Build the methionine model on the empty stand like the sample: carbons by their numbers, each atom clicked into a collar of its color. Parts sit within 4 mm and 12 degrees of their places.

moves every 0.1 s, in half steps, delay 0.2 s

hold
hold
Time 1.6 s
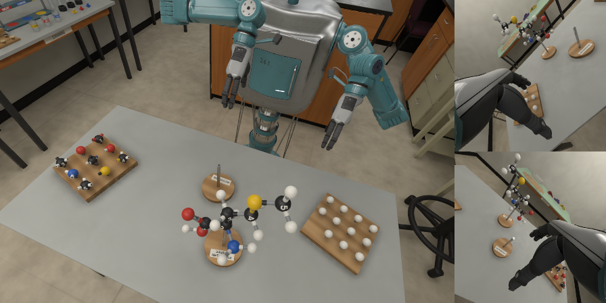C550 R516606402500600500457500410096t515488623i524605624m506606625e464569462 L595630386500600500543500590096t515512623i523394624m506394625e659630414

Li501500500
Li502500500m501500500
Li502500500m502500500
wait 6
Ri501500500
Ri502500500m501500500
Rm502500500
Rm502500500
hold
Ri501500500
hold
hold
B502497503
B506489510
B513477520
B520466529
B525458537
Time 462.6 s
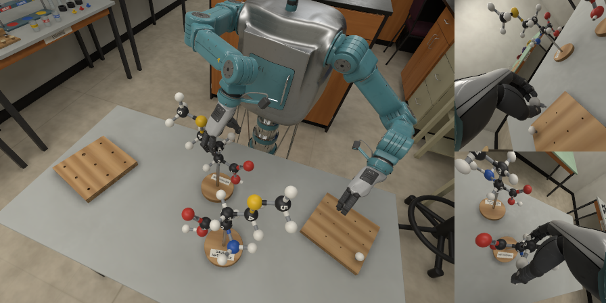C550 R508625371523595522424532444087t515496625i524599625m506599625e486576441 L597650333488597477570525567019t515471624i524437625m506437625e667633412

R495474494m500499500 L382450530530510513500e447472412
R495476494497496501500 L381452524530510513500e427488415
R493476495496492502500 L381454517530510513500e405504422
R495470497493488503500 L376454514530510513500e385514430
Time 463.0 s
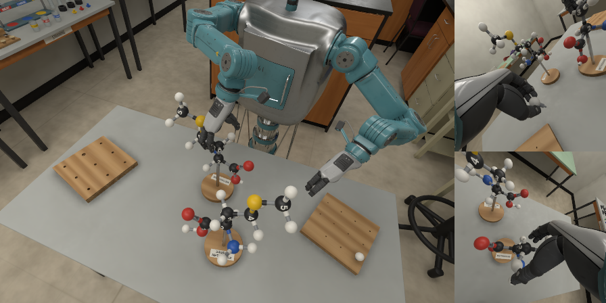C550 R507620370523595522424532443088t515496625i524598625m506599625e487574441 L572640342479598500573516567019t515471624i524437625m506437625e659625394

R497464498489484505500 L370454512530510513500
R497458501487480505500e476468520 L365456506531510514500
R496452502484476506500e470470523 L364458500533510516500
R497444501480470508500e467468526 L366462497533512516500
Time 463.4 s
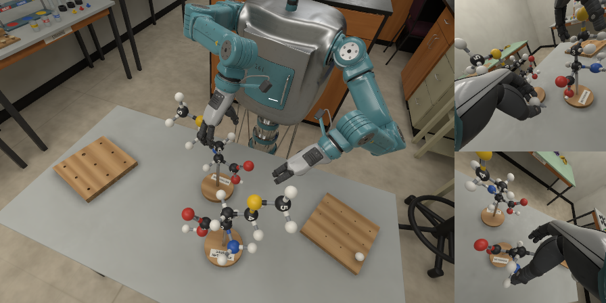C550 R506614369518597518429526434087t515496625i524598625m506598625e485571443 L546630346472593523576508564019t515471624i524437625m506437625e636626379

R499438502477466508500e463472528 L370466495535512517500
R499444504480466508500 L385478498533510516500
R499454504483470507500 L407490501530508513500
R501468503484476506500 L439502514522506510500
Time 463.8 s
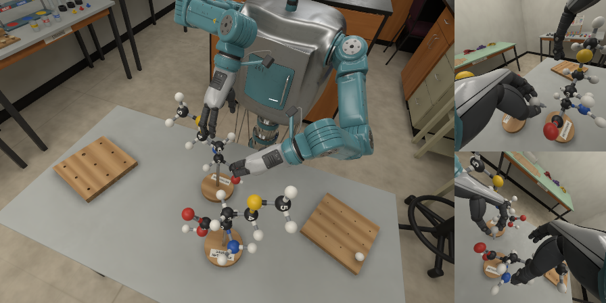C550 R505602369510599507444511418087t515496625i524598625m506598625e479564448 L518622347466581548582500558019t515471624i524437625m506437625e607623372

R501478503487480505500 L469510527514502507500
R501488503492488504500 L489510526507500505500
R500494500497494501500
hold
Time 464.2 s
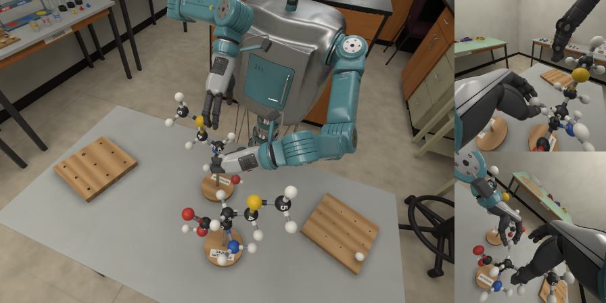C550 R504596369504600498459500409087t515496625i524598625m506598625e473562453 L506622351464571561584496554019t515471624i524437625m506437625e595621373

hold
hold
hold
L499502502497500501500
L499502504493500500500
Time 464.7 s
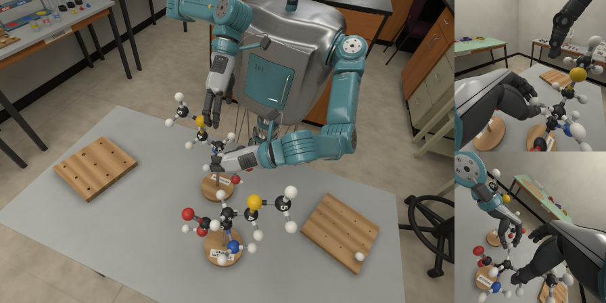C550 R504595369504600497460499408087t515496625i524598625m506598625e472562453 L506623352463570561584497554019t515471624i524437625m506437625e595623374

L498502506
L499500504
L499502504
L499502504
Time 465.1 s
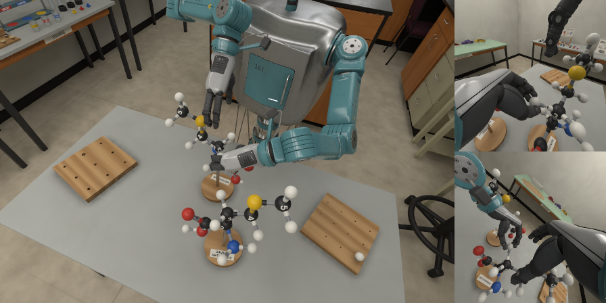C550 R504595369505600497460499408087t515496625i524598625m506598625e472562453 L506623353463572559584498555019t515471624i524437625m506437625e596623374

L500502507
L499502509
L500502507
hold
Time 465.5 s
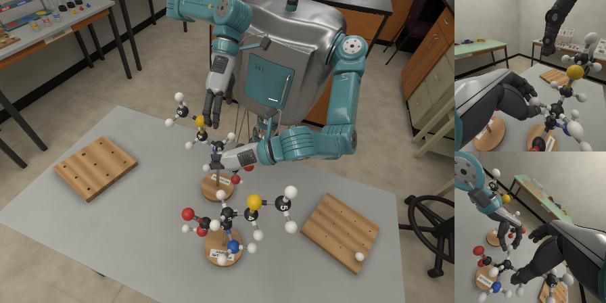C550 R504595369505600497460499408087t515496625i524598625m506598625e472562453 L506623354463572559584498555019t515471624i524437625m506437625e596624374

hold
hold
hold
R500502500497496501500 Lt500496499i500502500m500502500
R502506501494492501500 Lt499500500i500501500m500501500
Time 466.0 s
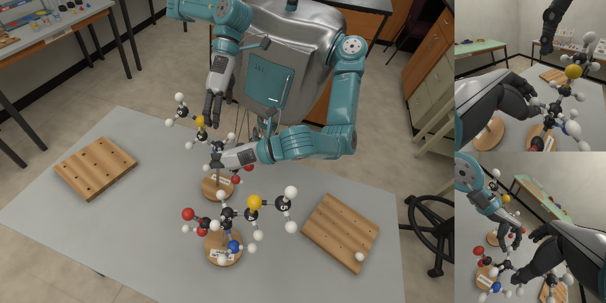C550 R504595369505600497460499408087t515496625i524598625m506598625e472562453 L506623355463572559584498555019t515471624i524437625m506437625e596625374

R500510500493490503500 Lt500501500i500499500m500499500
R500512500492488504500 Lt500502500i500498500m500498500
R500516500492486504500 Lt500502500i500497500m500497500
R500518500491486503500 Lt500503500i500497500m500497500
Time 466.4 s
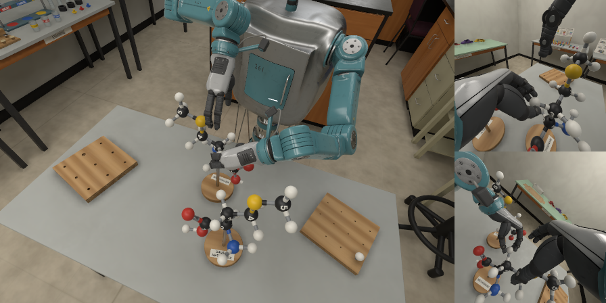C550 R504597369503600494465495406087t515496625i524598625m506598625e470563454 L506623354463572559584498555021t514472625i524436626m506436626e596625374

R500522500489484505500 Lt500505500i500494500m500494500
R500528500489482505500
R498530499487480505500 L506490492t501503500
R498532499487480505500e474520516 L510480485
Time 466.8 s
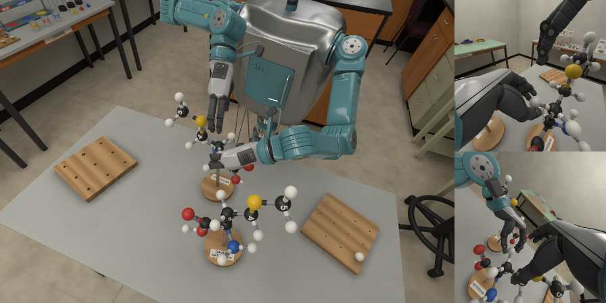C550 R504601369501599487476488404087t515496625i524598625m506598625e466567456 L506623354463572559584498555030t514476625i524431626m506431626e596625374

R499530497488482504500 L514474480
R501530498489482505500 L517476483497500498500
R499530497489484505500 L530478489489496495500
R498526499491486503500 L547480496483494493500
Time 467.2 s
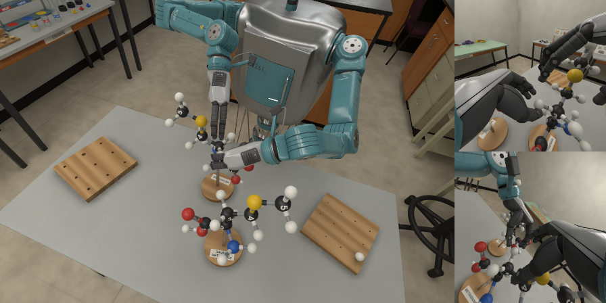C550 R504607368500598478490478403087t515496625i524598625m506598625e461571459 L508620351463572558584498555034t515478625i524429626m506429626e596622373

R501522498492486502500 L574492505475492490500
R501520498493488503500 L597506511469490488500
R499520497493490503500 L616524512466488486500
R501518498493490503500 L628536508466488486500
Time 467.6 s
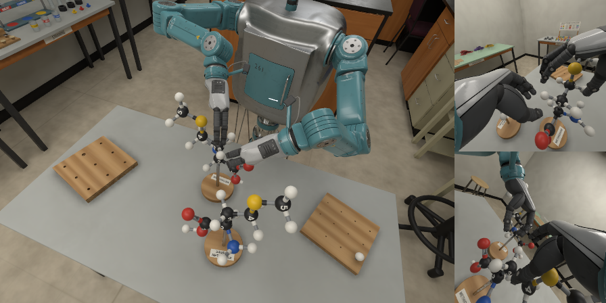C550 R504613367500596472501472404087t515496625i524598625m506598625e458576461 L520617351465582545581502559034t515478625i524429626m506429626e604621371

R499516497495492504500 L633546502464490485500
R499516497496494502500 L630550495467490484500
R499518494497496501500 L626554487469490486500
R499518494 L619556480469490486500e615500570
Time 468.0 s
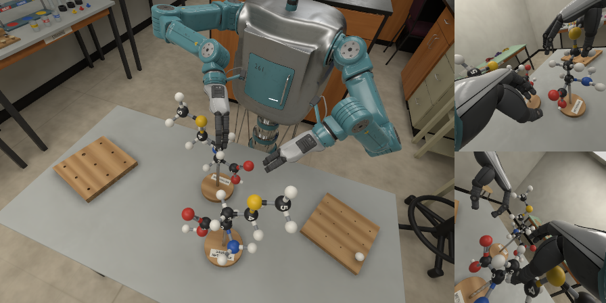C550 R504616366500595468508468406087t515496625i524598625m506598625e456580462 L547625351471594519576511564034t515478625i524429626m506429626e631625376

L617558472469490486500i499500500e587520582
R501504498 L617564462469490486500e569532589
L615568453469490486500e555534592
L611570448469490486500
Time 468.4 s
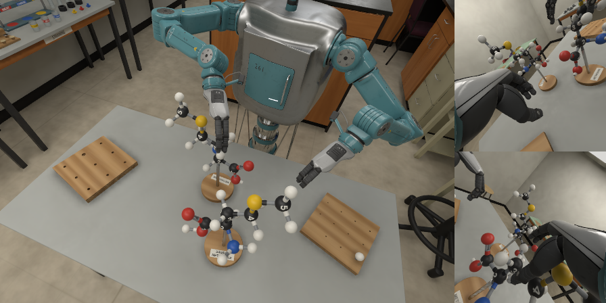C550 R504619366500594467510467406087t515496625i524598625m506598625e456582462 L572637345479598495573519566034t515478625i524429626m506429626e655626390

R498500499 L607570440470488487500
L603574432470488487500
L595576427470488487500
L584574424470490487500
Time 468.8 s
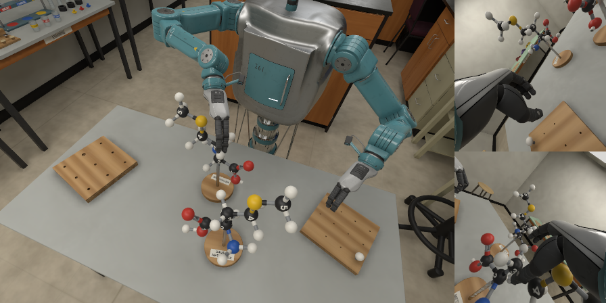C550 R504619366500594467510467406087t515496625i524598625m506598625e456582462 L595651332489595472570527566034t515478625i523429626m506429626e664633408

L566568429474490489500
L549562437478492490500
L529556447483494493500
L516548460489496495500
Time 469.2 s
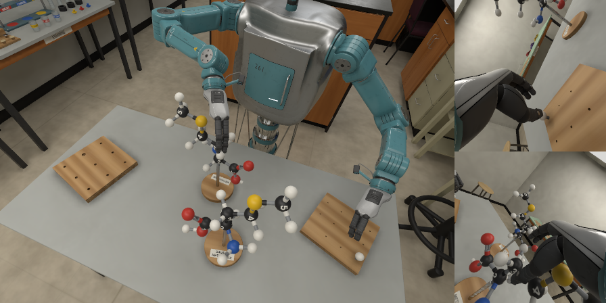C550 R504619366500594467510467406087t515496625i524598625m506598625e456582462 L611665316499588453568535565034t515478625i523429626m506429626e664637415

L506530477494496498500
hold
hold
hold
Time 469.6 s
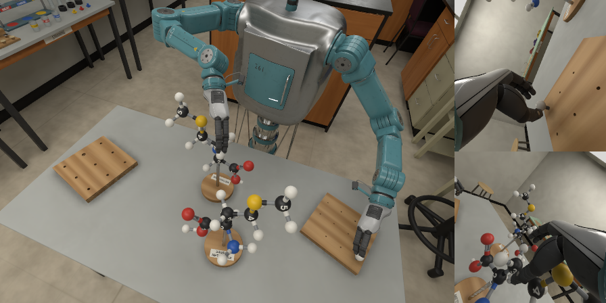C550 R504619365500594467510467406087t515496625i524598625m506598625e456582462 L614673309503585447567537564034t515478625i523429626m506429626e661640414

hold
R501514496 L498510492
R500526490503498499500 L497520486
R499532487 L500526483
R500526490 L502524487
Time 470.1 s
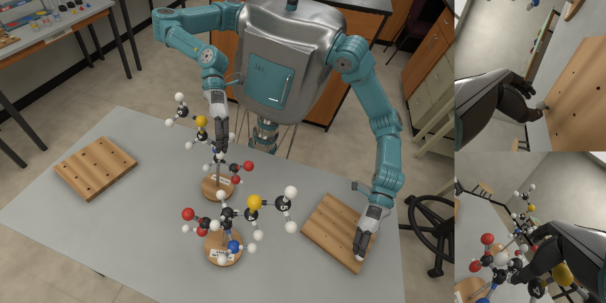C550 R504620365500594467510467406087t515496625i524598625m506598625e456583462 L614673309503585447567537564034t515478625i523429626m506429626e660640413

R502516497 L501514491
R501506498
hold
hold
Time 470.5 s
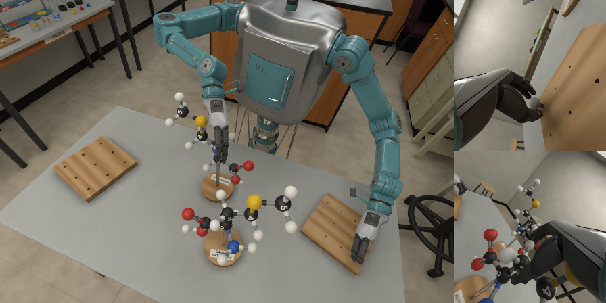C550 R504625363501595468510468406087t515496625i524598625m506598625e457586460 L614678306503585447567537564034t515478625i523429626m506429626e659640411

hold
R500502500t500504500i500494500m500494500 L501502498t500494500i500506500m500506500
R498504499t500509500i500489500m500489500 L499504497
Rt500510500i500489500m500489500 L499504497t500494500i500507500m500506500
R501502498t500508499i500501500m500499500 Lt500495500i500505500m500506500
Rt500506501i499497501m500497500 Lt500497500i500502500m500502500
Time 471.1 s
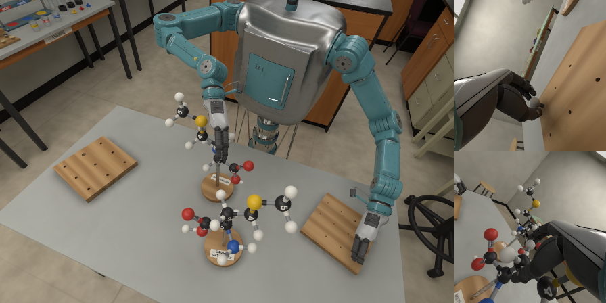C550 R504626363501595468510468406078t515500625i524592625m506593625e457586460 L614678305503585447567537564026t515474625i523433626m506433626e659640411

Rt501520501i499490501m500490499 Lt500496499i500503499m500502499
R500500500t502534498i499481500m500482498 Lt500492497i500504498m500503497
Rt503538496i499480499m500481497 Lm500504498
Rt503539494i498480498m500480496 Lt501491498i499505499m500505499
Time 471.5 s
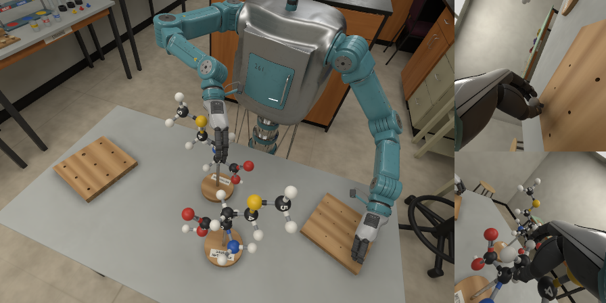C550 R504626363501595468510468406073t515503625i524590626m506591625e457586460 L614679305503585447567537564021t515472625i524437626m506436626e659640410

Rm500481497
hold
hold
hold
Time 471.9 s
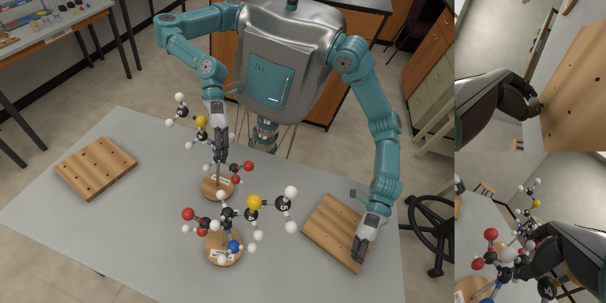C550 R504626363501595468510468406069t515504625i525588626m506589625e457586460 L614679305503585447567537564019t515471624i524438626m507437626e659640410

hold
hold
hold
Ri497481499
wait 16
Rm501482497
hold
hold
Rt502528498i498486500m501487499 L500476500
Rt500508500i499496500m500496500 L497454501503498502500
Rt500499500i500501500m500501500 L492446502513494509500
Rt500499500i500501500m500501500 L485452507521488515500
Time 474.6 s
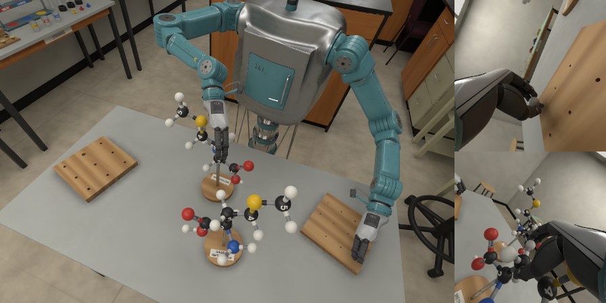C550 R504626363501595468510468406069t515504625i524588626m506589625e457586460 L614677305503585447567537564019t515471624i524438626m507437626e659640410

Rt500499500i500502500m500502500 L470456516528482522500
Rt500499500i500502500m500502500 L456464525535478527500
Rt500494500i500508500m500508500 L443472533540476530500
R500498500t500493500 L435482538542476531500
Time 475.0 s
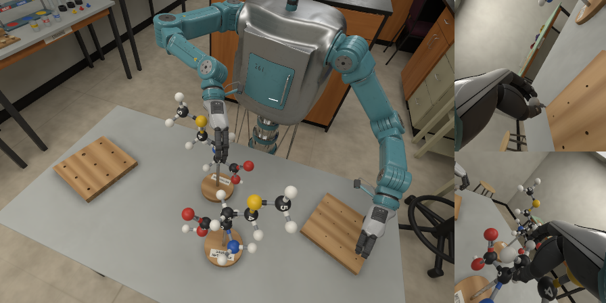C550 R504626363501595468510468406074t515501625i525590626m506591625e457586460 L611667308498591459558534574019t515471624i524438626m507437626e658639408

R499490504t500495500i499505500m501505500e499486502 L430490541543476532500
R500480507t501500500 L428494545544476531500
R499474509 L424498547544474531500
R500472510 L421500547542474531500
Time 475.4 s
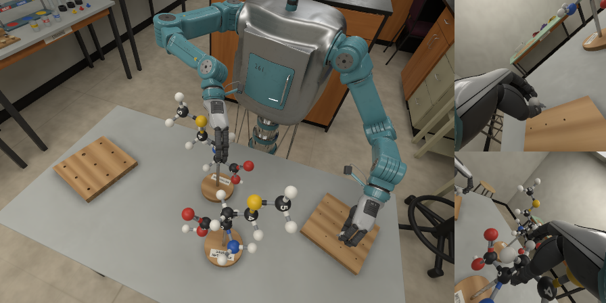C550 R504625363501595468510468406089t515494625i524598626m506598625e457585460 L597663316482597486537520591019t515471624i524438626m507437626e651643404

R502474511499496504500t500500499 L420506549542476531500
R501476513500490510500 L419508551543476532500
R500482517501486513500 L418510552543476532500
R502486521500484514500t500499500 L414510554542476531500e430534517
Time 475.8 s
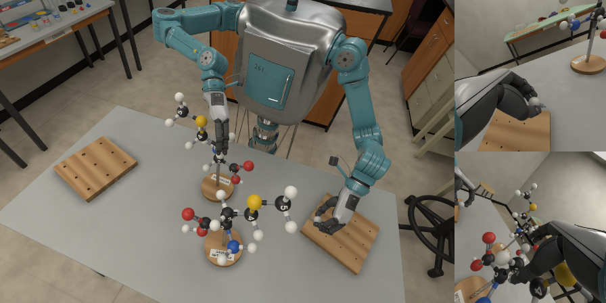C550 R504620365500595468512468406087t515496625i524598626m506598625e456582462 L580663327461591510518496598019t515471624i524438626m507437626e640648402

R503490527499480519500 L411512555543474530500
R503488531498476523500 L412512553543474530500
R500490534498472528500 L413512552540476530500
R501492537497470529500 L415510548538478529500
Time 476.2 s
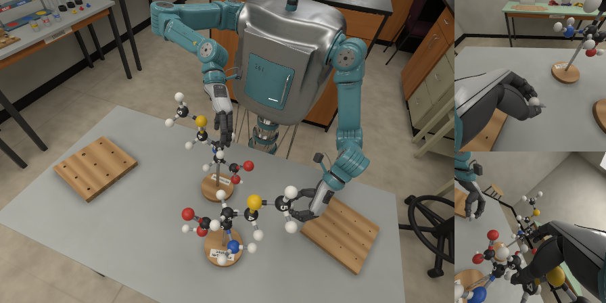C550 R505616370493594467526470408088t515495624i524598626m506598625e455578464 L561664339438574527504468595019t515471624i524438626m507437626e626655405

R498496535496472527500 L427506542532482524500e452516530
R498496528496474524500 L438504533526486518500e477508518
R499496519495478521500 L449500525518490513500e487504508
R501498513497482518500 L456498521512494508500e492502502
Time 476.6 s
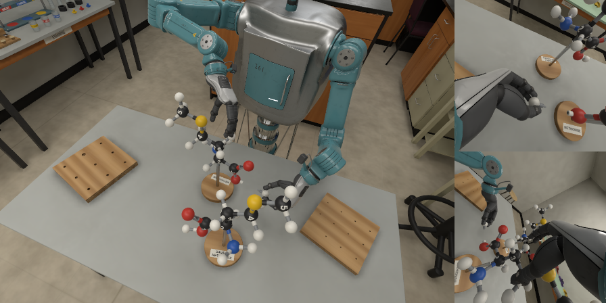C550 R504615377482591462550475417088t515495624i524598626m506598625e452574469 L543665350421551533499444583019t515471624i524438626m507437626e614660412

R497500508500490510500 L473496511e497500501
Le502500501
R502500501500500500500 L500500500500498500500
hold
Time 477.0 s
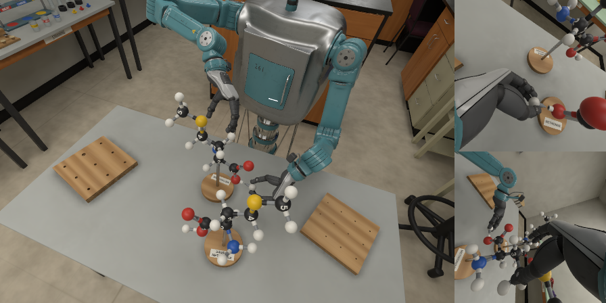C550 R503614380476587458563481424088t515495624i524598626m506598625e451571472 L534665354416543534498436577019t515471624i524438626m507437626e612660413

hold
hold
L499500502
L498500503
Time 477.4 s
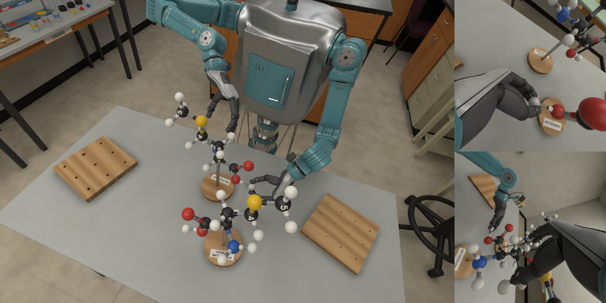C550 R504614380476587458563481424088t515495624i524598626m506598625e451571472 L534665354416543533498436577019t515471624i524438626m507437626e612660413

L496500502
L496500502
L494500501
L494500501
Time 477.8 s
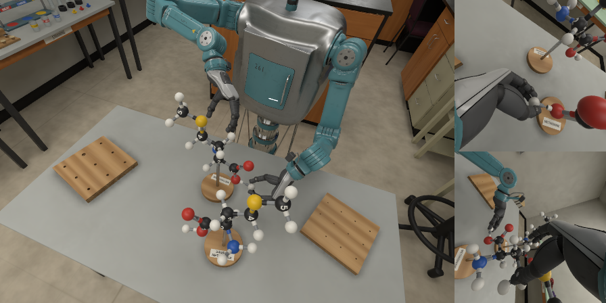C550 R504614380476587458563481424088t515495624i524598626m506598625e451571472 L534665355416543533498436577019t515471624i524438626m507437626e611660413

L493498503e503500495
L492498504e510498492
L493502503503500507500e515498496
L497506501504500512500e516500501
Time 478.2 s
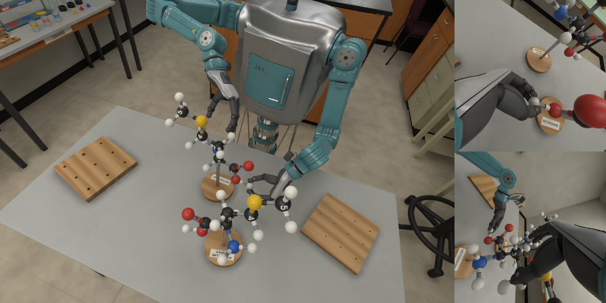C550 R504614380476587458563481424088t515495624i524598626m506598625e451571472 L532665355416543533498436577019t515471624i524438626m507437626e611660413

L500506500505500511500
L500502500
hold
hold
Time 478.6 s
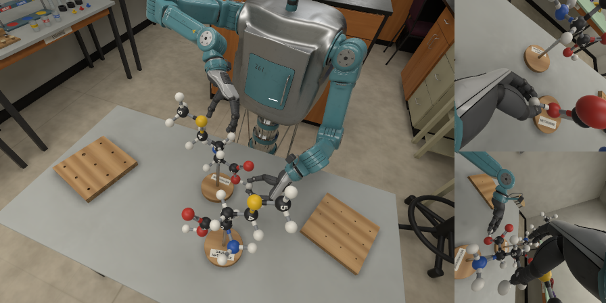C550 R504614380476587458563481424088t515495624i524598626m506598625e451571472 L532665355413537534502434575019t516471624i524438626m507437626e614660413

hold
R507506500499494504500 Lt500496499i500502499m500502499
R517514500498488510500e510492490 Lt499500500i500501500m500501500
R529524501497486515500e513498482 Lt500501500i500499500m500499500
R537532499499484516500e515506474 Lt500501500i500498500m500498500
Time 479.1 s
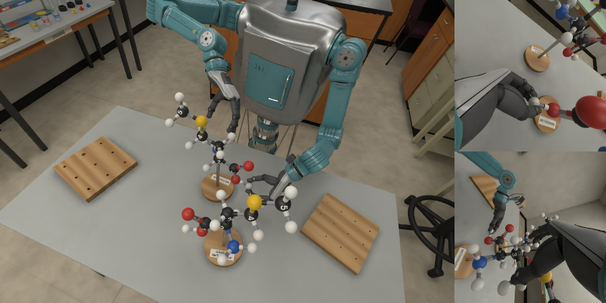C550 R505615380475587457565482426088t515495624i524598626m506598625e451571471 L532665355413537534502434575019t516471625i524438626m507437626e614660413

R547544499499480519500e522512464 Lt500502500i500497500m500497500
R556554497498478520500e528518459 Lt500503500i500497500m500497500
R561564493497478522500e532524454 Lt500506500i500492500m500493500
R557566488497478522500 L501498498t500504500i500494500
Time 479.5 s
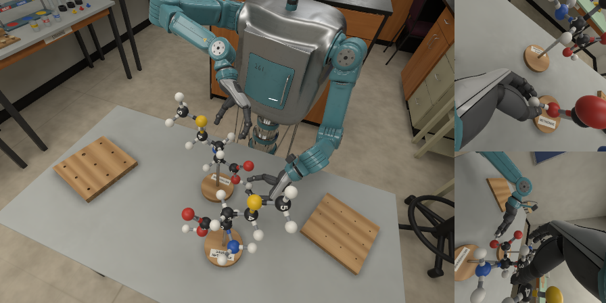C550 R513622380470582452576490436088t515495624i524598626m506598625e455572466 L532665355413537534502434575024t515474625i524435626m507434626e614660413

R552568485496480519500 L511494495
R547572481496480519500 L522492493
R537570475497480518500 L527490489
R527568472499482516500 L528490488
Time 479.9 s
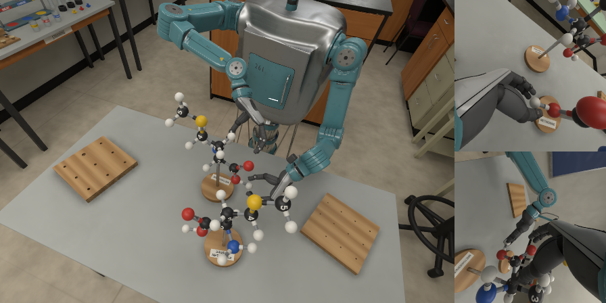C550 R524636377466576445585501448088t515495624i524598626m506598625e462578456 L533664355413537534502434575035t515478625i524429626m507428626e614660413

R515562471498486513500 L533490484
R505552472498490510500 L542490478
R497542473500492507500 L553490469
R493536475499494504500e514512490 L561492462
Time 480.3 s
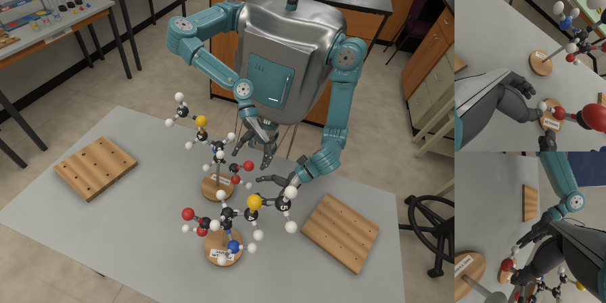C550 R529650370464572440590510458088t515495624i524598626m506598625e469585449 L540662352413537534502434575035t515478625i524429626m507428626e618659411

R490530476 L562494460
R489524480499498502500 L555496463
R494512488 L533498477
L513500492
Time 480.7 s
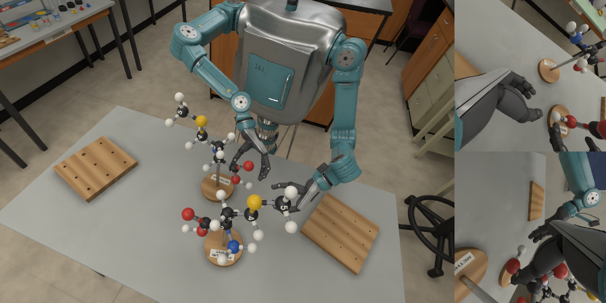C550 R527657365464570439591513461088t515495624i524598626m506598625e473589447 L552661344413536534502434575035t515478625i524429626m507428626e624657407

hold
hold
hold
R495512489501500503500
R491524482501502506500
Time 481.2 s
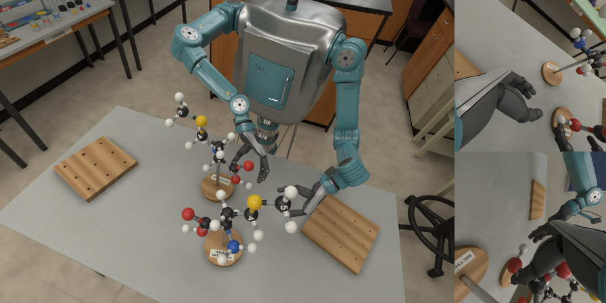C550 R527658364464570438591513462088t515495624i524598626m506598625e474590446 L555661342413537534502434575035t515478625i524429626m507428626e626655406

R490526479
R491520482
Re504512498
hold
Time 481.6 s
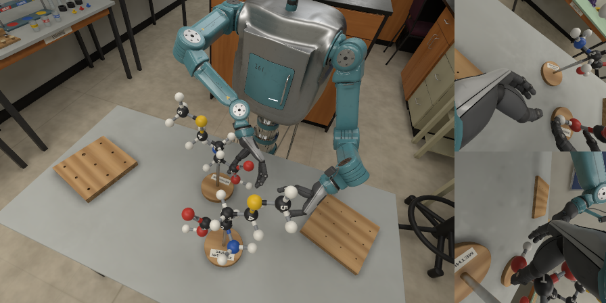C550 R526661361462569439591516461088t515495624i524598626m506598625e476592445 L555661342413537534502434575035t515478625i524429626m507428626e626655406

R500500500
hold
hold
R498502499t500506500i500495500m500494500e500508500
R498504496t500511500i500490500m500489500e499512502
